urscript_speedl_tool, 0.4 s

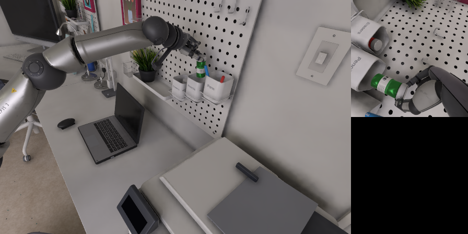R 98 218 634, 86 50 5, -3 -5 100, 18, tips 13 16 105, 12 56 105, 6 37 53, -9 36 47. Camera 744, 4 61 79, 100 -7 0

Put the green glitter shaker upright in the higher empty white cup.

speedl(in_tool([0.077, 0.008, 0.088, -0.01, 0.23, -0.01]), a=5)
rq_move(245)
set_thumb([0.000, 0.000, 0.000])
set_index([0.000, 0.000, 0.000])
set_middle([0.000, 0.000, 0.000])
set_ring([0.000, 0.000, 0.000])
